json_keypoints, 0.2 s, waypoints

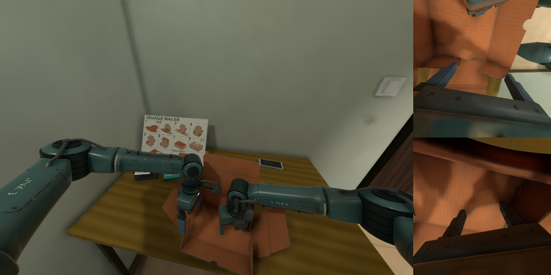R 418 -29 15, 0 0 -100, 33 -95 0, 75. L 396 126 86, -17 3 -99, -97 15 17, 109. Base. Head 11 29. Camera 116 17 573, 86 16 -49, 18 -98 0
{"right": {"points": [418.4, -28.6, 134.9, 402.9, 16.3, 14.9, 433.8, -73.5, 14.8]}, "left": {"points": [416.1, 123.1, 203.9, 333.5, 136.2, 96.4, 458.8, 116.2, 74.7]}, "base": [0.0, 0.0, 0.000], "head": [0.184, 0.509]}

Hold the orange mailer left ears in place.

{"right": {"points": [418.6, -30.0, 125.9, 401.9, 14.4, 5.8, 432.7, -75.8, 6.0]}, "left": {"points": [438.9, 119.8, 196.9, 366.3, 129.8, 92.1, 451.2, 117.7, 69.6]}, "base": [0.1, 0.0, 0.000]}
